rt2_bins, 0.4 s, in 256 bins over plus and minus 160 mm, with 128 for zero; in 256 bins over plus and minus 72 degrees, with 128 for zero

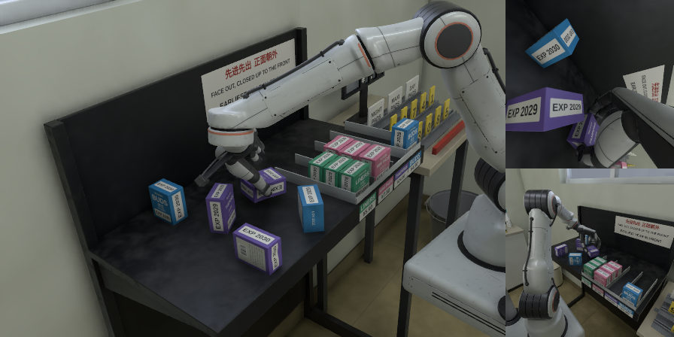R 529 295 51, -11 -50 -86, 98 -21 0, 55, tips 21 28 177, 34 104 178, 9 105 178, -14 57 87, -30 57 78. Base. Camera -262 942 651, 68 -55 -48, -66 -75 -8

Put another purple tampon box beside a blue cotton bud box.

0 170 109 147 169 126 138 178 128 124 129 129 128 128 128 129 129 127 130 126 127 129 128 128 128 128
